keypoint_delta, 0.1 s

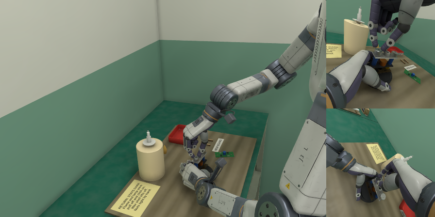R 79 569 815, 0 100 -1, -98 0 -18, 1, tips 15 35 124, 16 58 125, 7 43 74, -10 40 67, -21 39 59. L 101 660 843, 38 50 78, 82 20 -53, 88, tips 15 7 124, 21 -93 126, 4 -99 125, -12 -102 121, -28 -94 107. Base. Camera 696, -3 43 90, 100 6 0

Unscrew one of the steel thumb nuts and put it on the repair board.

R500500499503500490497500515t500500499i500500500m500500500r500500500l500500500 L500500500487497508512504492t499496501i500501500m500502500r501501500l500501501 B500500500
